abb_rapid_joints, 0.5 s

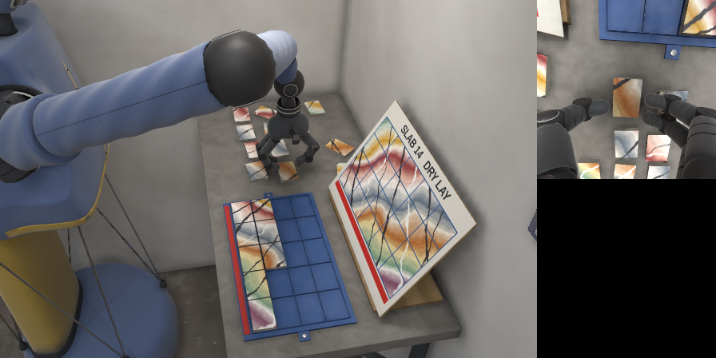R joints 118 21 -119 112 -63 18 -6, 688 -30 873, 0 0 -100, -100 -8 0, 48, tips 0 -36 159, 15 35 161, -15 35 161. Torso joints 555. Base. Camera 539 -1137 1810, 6 74 -66, 100 -10 -1
MoveAbsJ [118.4,20.9,-119.3,112.0,-63.4,17.8,-6.0], vmax, fine, tool0;
g_MoveTo 48.4;
Set_thumb [0.0,-35.9,158.9];
Set_index [15.2,35.0,160.6];
Set_middle [-15.2,35.0,160.6];
Set_torso [555.3];
Set_base [0.0,0.0,0.0];

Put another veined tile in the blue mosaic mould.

MoveAbsJ [117.8,20.9,-119.5,112.1,-63.1,17.0,-6.0], vmax, fine, tool0;
g_MoveTo 48.6;
Set_thumb [0.0,-35.7,158.9];
Set_index [15.2,35.0,161.0];
Set_middle [-15.2,35.0,161.0];
